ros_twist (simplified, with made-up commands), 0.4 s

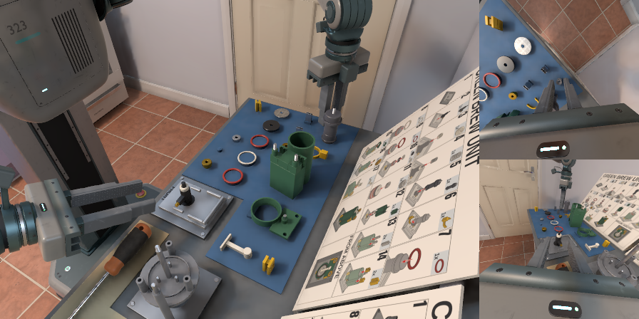R 452 -153 86, 39 85 -35, 91 -42 0, 46. L 655 284 31, 0 0 -100, 55 83 0, 24. Camera 808 -386 538, -38 61 -70, 87 49 -4

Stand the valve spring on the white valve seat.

right_twist: {linear: {x: 0.000, y: 0.000, z: 0.000}, angular: {x: 0.00, y: 0.00, z: 0.00}}
right_gripper: {position: 0.046}
left_twist: {linear: {x: 0.000, y: -0.001, z: -0.016}, angular: {x: 0.00, y: 0.00, z: 0.00}}
left_gripper: {position: 0.024}
